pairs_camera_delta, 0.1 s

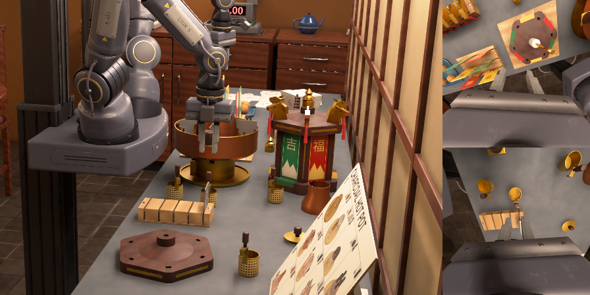R -32 0 1692, -4 96 29, 99 8 -12, 20. L -2 -268 2285, -3 96 28, -52 23 -82, 44. Base. Camera 651, 4 -96 -28

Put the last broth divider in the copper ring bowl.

R: position x=-1 y=+27 z=-42 rotation rx=-0.3 ry=+0.0 rz=-0.1 | L: position x=+0 y=+0 z=+0 rotation rx=+0.1 ry=+0.0 rz=+0.0 | base forward=+0 left=+0 turn_left=+0.0
